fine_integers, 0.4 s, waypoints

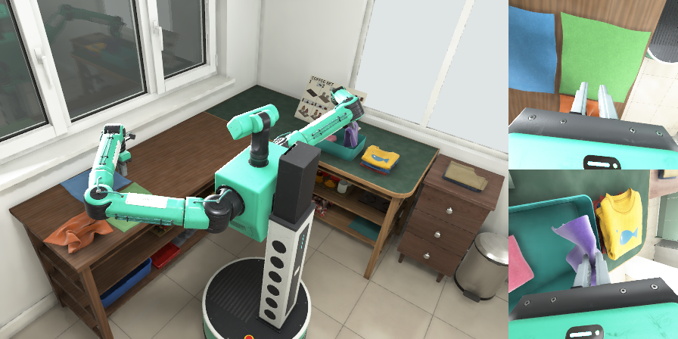R -49 -889 928, -57 4 -82, -82 6 57, 8. L 636 201 947, 0 -1 -100, -100 9 0, 18. Base. Camera -528 1008 1963, 41 -69 -60, -84 -54 5
-4891,-88878,92765,18096,-19507,-6012,834,63590,20137,94744,21158,-23168,63,1837,0,0,0

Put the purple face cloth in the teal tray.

-9048,-88476,87311,18159,-19363,-6112,465,63586,20134,94746,21152,-23162,76,1837,-1,-6,-4
